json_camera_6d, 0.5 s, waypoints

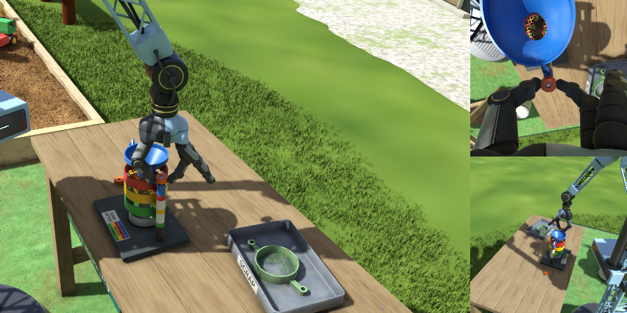R -180 48 1162, -11 85 52, 96 -3 26, 24, tips 0 -25 175, 30 112 167, 0 23 177, -30 117 164. Base. Camera 1652, 12 -85 -52
{"arm": {"position": [-0.180, 0.048, 1.162], "rotation": [-0.237, -0.531, 0.814, 0.965, -0.030, 0.262], "gripper": 0.024, "thumb": [0.000, -0.025, 0.175], "index": [0.030, 0.112, 0.167], "middle": [0.000, 0.023, 0.177], "ring": [-0.030, 0.117, 0.164]}, "base": [0.000, 0.000, 0.000]}

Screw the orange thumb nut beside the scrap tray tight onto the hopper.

{"arm": {"position": [-0.180, 0.047, 1.162], "rotation": [0.475, -0.408, 0.780, 0.873, 0.333, -0.356], "gripper": 0.026, "thumb": [0.000, -0.026, 0.175], "index": [0.030, 0.114, 0.166], "middle": [0.000, 0.024, 0.177], "ring": [-0.030, 0.119, 0.162]}, "base": [0.000, 0.000, 0.000]}
